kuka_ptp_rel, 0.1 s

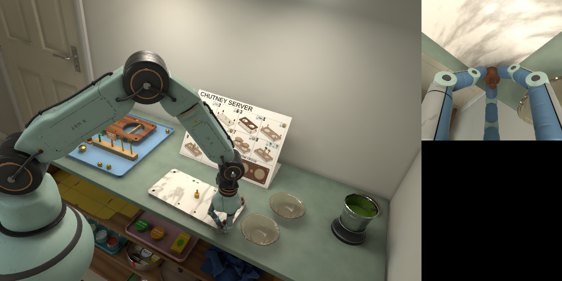R joints 50 46 96 6 33 21, 330 -419 35, 0 -3 -100, 23 -97 3, 18, tips 0 -17 146, 15 9 146, -15 8 146. Torso joints 308. Base. Camera -316 -653 831, 74 36 -56, 48 -88 7

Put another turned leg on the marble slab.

GRIP(22.3)
SET_thumb({thumb_x 0.0, thumb_y -2.3, thumb_z 0.2})
SET_index({index_x 2.2, index_y 1.1, index_z 0.2})
SET_middle({middle_x -2.2, middle_y 2.1, middle_z 0.1})
